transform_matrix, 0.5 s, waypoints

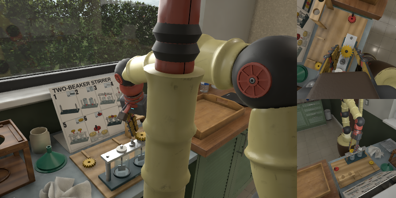R 513 83 172, 30 -24 -92, -63 -77 0, 52. Base. Camera -194 260 601, 89 -25 -38, -25 -97 4
matrix: 0.713 -0.635 0.298 0.513 -0.587 -0.773 -0.241 0.083 0.383 -0.004 -0.924 0.172; gripper: 0.052
base: 0.000 0.000 0.000

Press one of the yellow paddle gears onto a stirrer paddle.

matrix: 0.723 -0.628 0.288 0.512 -0.583 -0.778 -0.234 0.083 0.371 0.001 -0.929 0.160; gripper: 0.040
base: 0.001 0.000 0.000
